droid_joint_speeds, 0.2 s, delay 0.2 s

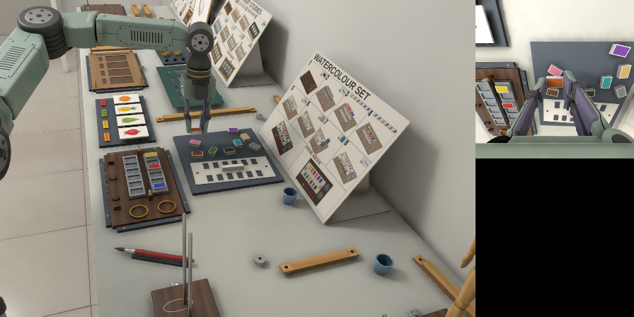R joints -74 106 93 89 72 89 -103, 704 256 79, -4 -3 -100, 100 -2 -4, 29. Torso joints 567. Base. Camera 460 -692 667, 30 76 -58, 94 -32 7

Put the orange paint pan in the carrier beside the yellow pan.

[-0.46, -0.06, -0.14, 0.74, -0.20, 0.01, -0.31, 0.80, 0.001, 0.000, 0.000, 0.00]
